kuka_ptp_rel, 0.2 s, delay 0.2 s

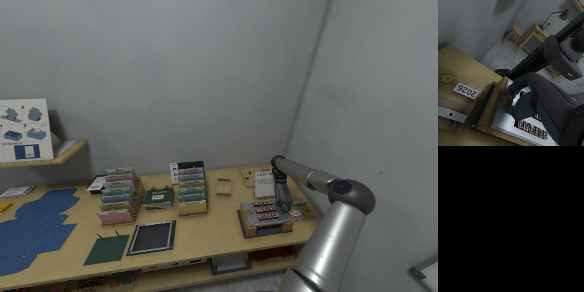R joints 49 64 53 71 133 -104 6, 480 -219 106, 0 -1 -100, -100 0 0, 17, tips 14 31 124, 24 63 125, 6 63 125, -10 43 56, -22 42 51. Torso joints 658. Base. Camera 32 146 785, 84 -6 -54, -7 -100 0

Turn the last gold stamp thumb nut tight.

PTP_REL {A1 6.41, A2 0.25, A3 2.91, A4 2.65, A5 6.36, A6 7.69, A7 17.33}
GRIP(1.5)
